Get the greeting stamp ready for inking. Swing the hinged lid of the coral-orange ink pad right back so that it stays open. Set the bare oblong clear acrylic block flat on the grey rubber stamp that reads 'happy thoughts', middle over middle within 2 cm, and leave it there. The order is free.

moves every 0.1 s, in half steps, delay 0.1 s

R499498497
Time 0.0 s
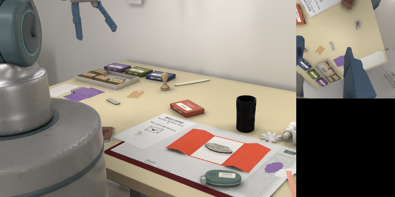C520 R446563566500600500400500493090e435445488

R499502504500504500500
R497506514500510500496
R495518534500522500500
R493532557502536501500
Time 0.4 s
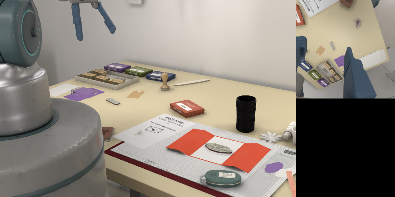C520 R445565569499600500400499502086e435448492

R492542573501554503500
R491544577501570503496
R491544575503580503500
R491542571506584502500
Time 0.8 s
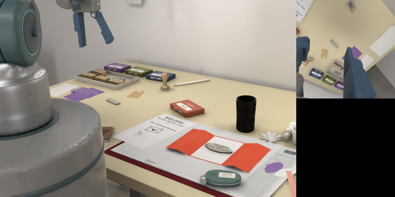C520 R443575586498600500412498548082e436459506

R492540567506584502500
R493538563504584501500
R493538557504584501500
R495538553506584500500
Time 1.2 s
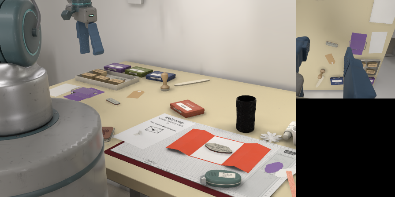C520 R442584600498600503457497590082e435471517

R494538549506584500500
R494540549506584500500
R495546551504584499500
R497554554505584497500
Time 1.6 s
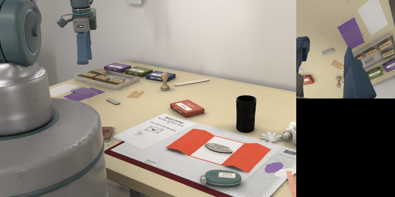C520 R441593611501600506518494598082e434482525

R495562551505578497500
R495566547505568497500
R497556535504548499500
R497538520503524499500
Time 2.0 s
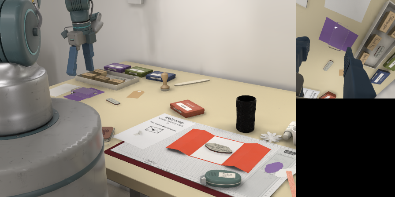C520 R440607621505600506562492578082e432499533

R499516508503508499500
R499504502
hold
hold
hold
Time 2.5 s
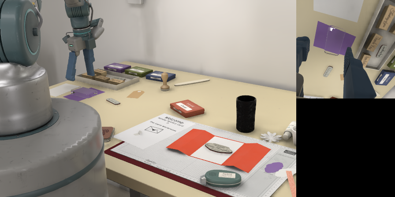C520 R440610623506600506565491576082e432502534

hold
R499496496
R499494496
hold
hold
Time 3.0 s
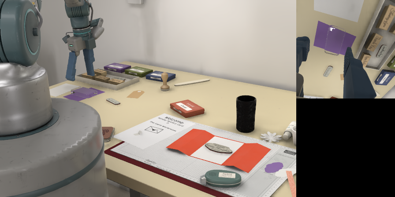C520 R440609623506600507565491576082e432502534

R499498497500500500497
R499506497
R497518497500500500492
R495536496
R495550496
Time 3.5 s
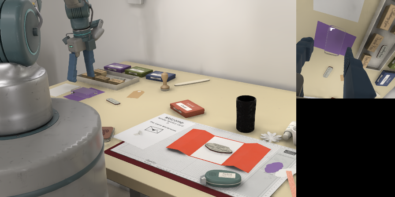C520 R440612623506600506565491576074e432505534

R494550494
R494540494502500501500
R494526492
R496518492500500500497
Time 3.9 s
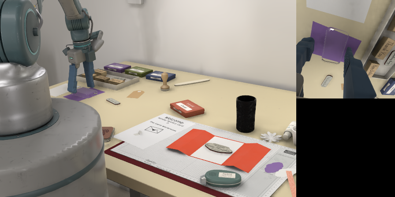C520 R439622622506600507565491576074e432510536

R497508495500500500500
hold
hold
R499496497500500500473
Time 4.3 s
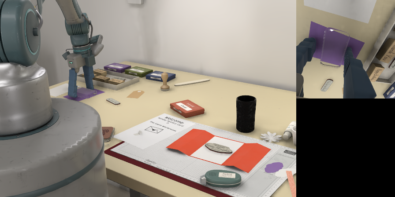C520 R439624621506600507565491576071e431510536

R499496497
hold
hold
hold
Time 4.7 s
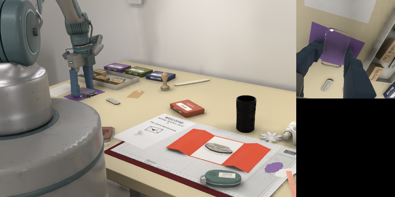C520 R438624621506600506565492576054e431510536

R499486497
R499474497
R501458498
R501448498
R501450498
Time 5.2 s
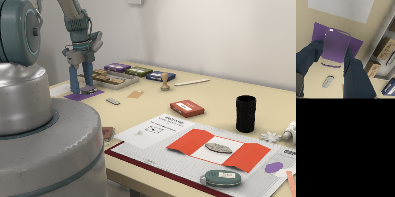C520 R439619621506600507565491576054e431505535

R499466497
R499484497
hold
hold
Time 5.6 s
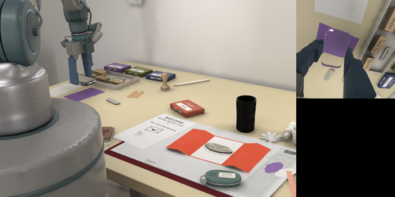C520 R438613621506600506565492576054e431503534

R502484494
R506468487
R518446477
R529432463
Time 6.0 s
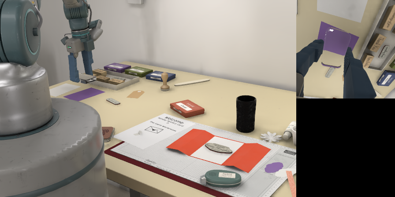C520 R441606618506600507565491576054e432496532

R543426447
R552434433
R560448423
R566462419
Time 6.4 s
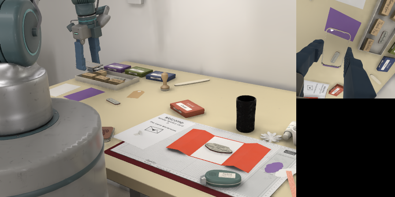C520 R451594606505600507565491576054e438478522

R569476414
R570486412
R569492414
R569494414
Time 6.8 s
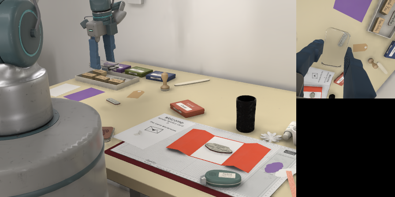C520 R466591588505600507565491576054e446467512

R569496414
R568496411
R568496411
R569496414498498499500
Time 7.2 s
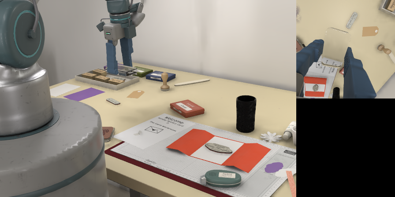C520 R481591570505600507565491576054e453460503

R569496414
R569498414
R568498411
R568496411
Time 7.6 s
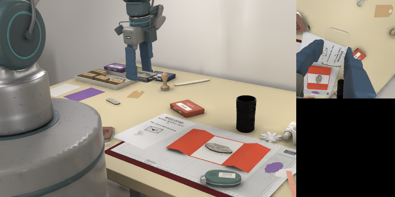C520 R499592549505600507564491576054e462456494

R569496414
R569496414
R569498414
R569500414
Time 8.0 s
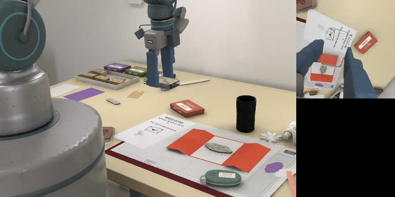C520 R512592533505600507564491576054e470453485

R569506414
R568514413
R566526417
R563538420
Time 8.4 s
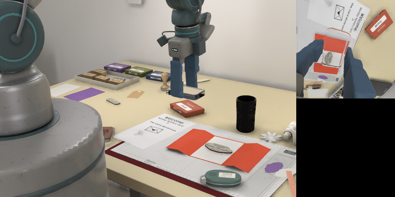C520 R527595516505600507564491576054e479455477

R559552427
R552566433501498498500
R542572445
R531570458
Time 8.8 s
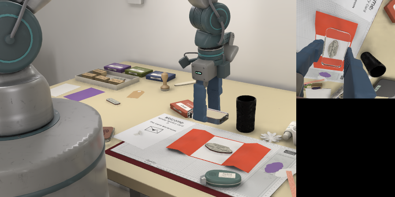C520 R538609502505600508563491577054e493463473

R520554473
R510534484
R503514492
hold
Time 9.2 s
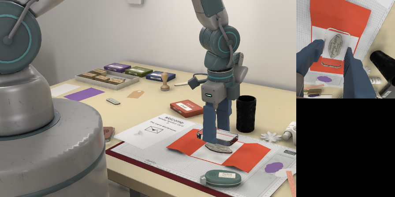C520 R542617498506600507563491577054e499469473

hold
hold
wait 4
R496500499
R495504496
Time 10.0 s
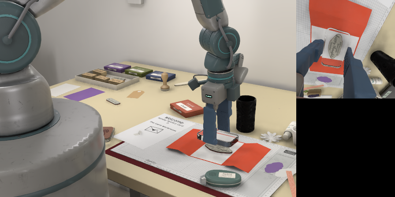C520 R542617498506600507563491577054e499470473

R496506494
R496504494497500501500
R497504497
R497506497
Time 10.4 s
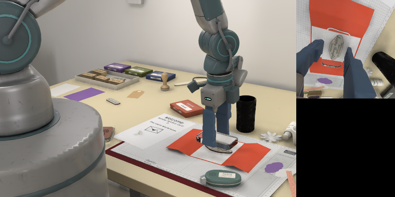C520 R541619497505600506563492577054e499471474

R497506497
R497506497
R499506497
R499506497
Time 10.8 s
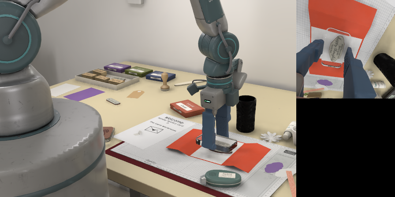C520 R541621497505600506563492577054e500472474

R499506497
R498506499
R498506499
R499496497
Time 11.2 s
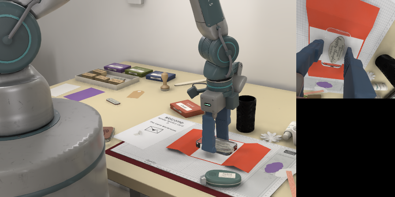C520 R541623497505600506563492577054e501473475

hold
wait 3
R498498499
R498498499500500500514
hold
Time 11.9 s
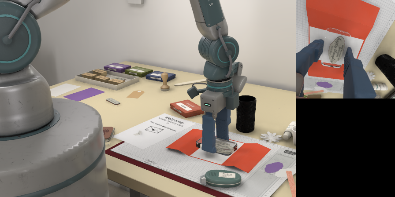C520 R541623497505600506563492577054e501473475

hold
hold
R498496499500500500504
R500494500
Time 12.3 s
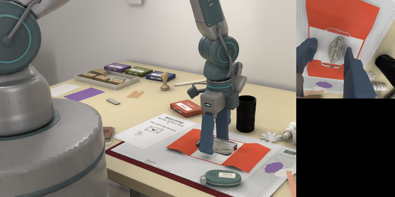C520 R541623497505600506563492577072e501473475

R501490503500500500504
R501480504
R498470506501500498505
R496450511503502499500
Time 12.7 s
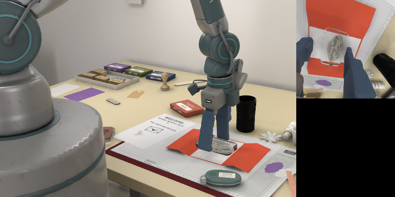C520 R541619498506600506563492577081e499471475

R497428522502504501504
R495412539503506499500
R495410553503508499505
R491420569503512497500
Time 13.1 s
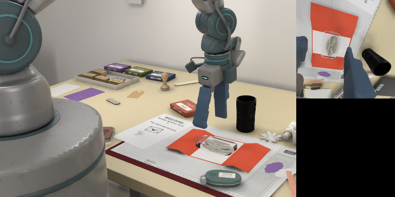C520 R540603506507600507567490574090e490461474

R491432582504516495500
R489450594506520496500
R489466600506524494500
R488486604506524494500
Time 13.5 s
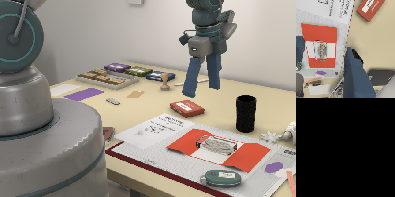C520 R538592526512599509576485563090e481458480

R487498606506522494500
R488512604506520494500
R487524601506518494500
R489538595506516494500
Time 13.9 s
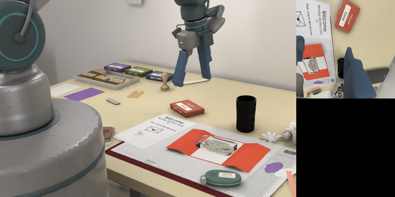C520 R536594548517598510584480550090e479465492

R489552587506514494500
R490562573504510495500
R491564556503508497500
R495550534
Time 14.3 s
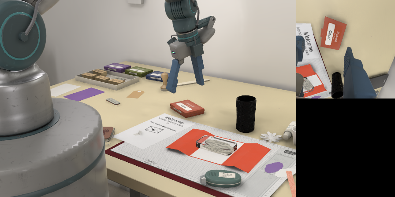C520 R534607565521597510588477542090e479478505

R496532518
R498514506503500499500
hold
hold
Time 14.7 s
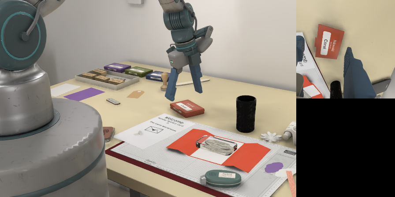C520 R534612567522597510588476541090e480482508

hold
hold
R497504495
R496514492499500502496
R495526490
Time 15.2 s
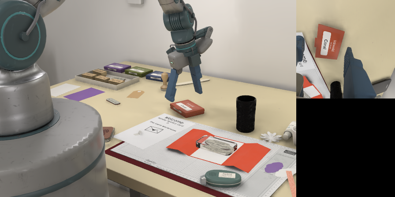C520 R534614567521597510588476541089e480482508

R495532490497498501496
R494532492
R495526496500500500500
R495518496
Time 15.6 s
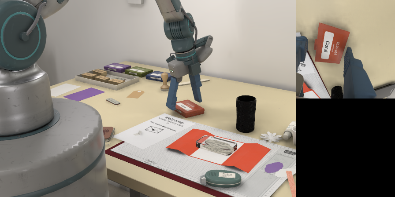C520 R533621566521597509588477542085e482487510

R495510496
hold
R497500497
R499498497500500500475
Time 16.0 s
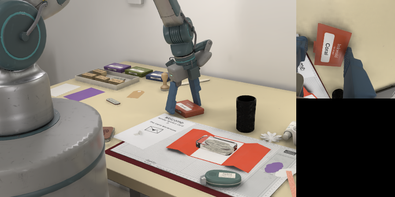C520 R532622565521597510588477542085e482487510

hold
hold
hold
hold
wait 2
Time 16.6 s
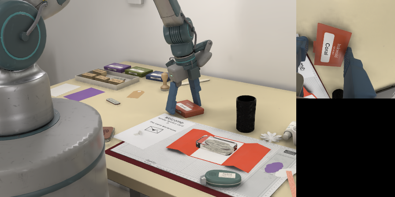C520 R532622565520597509588478542073e482488510

hold
R498498499
R496502499
R495506496
R493510496500500500500
R491514495499500502500
R492514493499500504500
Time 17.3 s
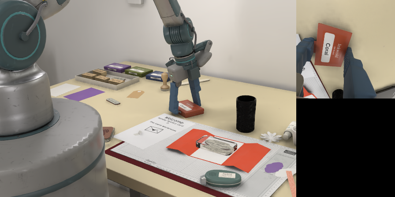C520 R532623565520597509588478542072e482488510

R490514492497500508500
R488514492494500511500
R488514492494500513500
R491512490493500515500
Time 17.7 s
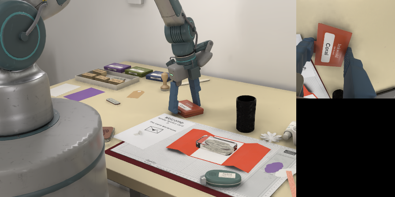C520 R532623565516598508589482543072e483489510

R491512490492502516500
R492508491488502521500
R494506492487500525500
R496504494487500527500
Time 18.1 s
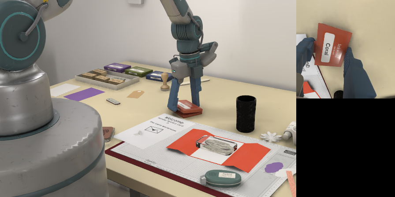C520 R531623565503600501590497543072e487494510

R497502495488500523500
R497500495492500516500
R497500497494500511510
hold
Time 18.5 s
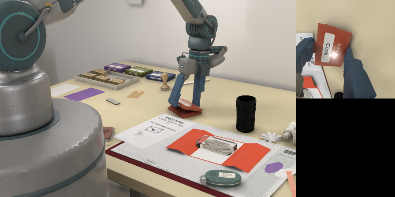C520 R531622565487599494589514543072e490502511

hold
R499496497
hold
R503488499508504496500
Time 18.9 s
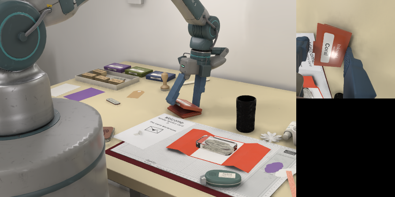C520 R530623565486599493589516543082e490502511

R506482500515506492500
R506478500520506490500
R504482499521506488500
R504484499521506488500
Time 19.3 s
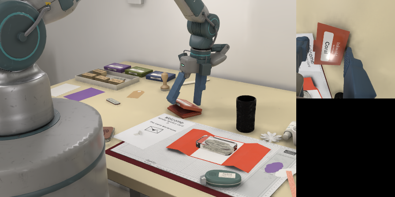C520 R532620565493600506592504540082e489493507

R503482497522508486500
R504478495523508482500
R502476494522510480500
R503476492521510475500
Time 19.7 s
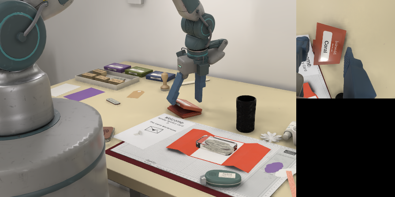C520 R533617564504598521593489535082e487483503

R501476492520508473496
R495476490519508470500
R489476490517508470492
R485476489513506467500
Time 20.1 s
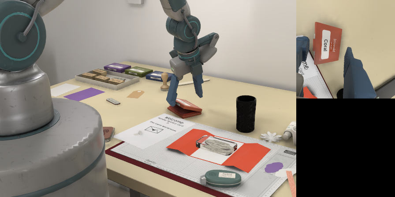C520 R533612563525591533591466525075e481475501

R485478489510504465496
R484482486506504464500
R482484492506502464496
R479486493504502463500
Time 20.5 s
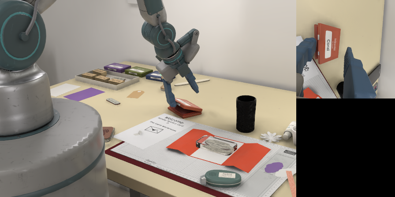C520 R530608561548579538580443520067e474472504

R480488495501500465500
R482488496501500466500
R484488497501500466500
R485486499500500468500
